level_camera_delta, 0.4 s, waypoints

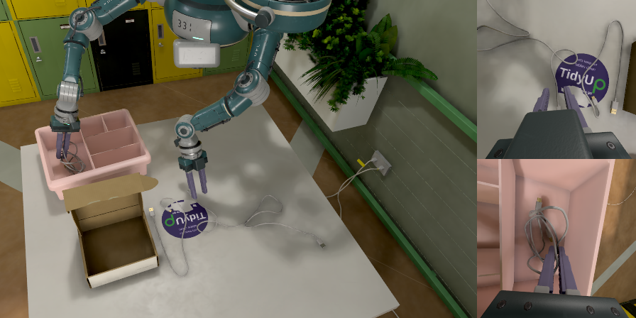R -494 957 869, -22 93 -28, -83 -33 -44, 7. L -29 957 748, 21 93 -32, -76 -5 -65, 29. Camera 1762, 7 72 69, 99 -10 0

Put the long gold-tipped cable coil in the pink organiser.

R506496491500500500501 L500501499500500499496
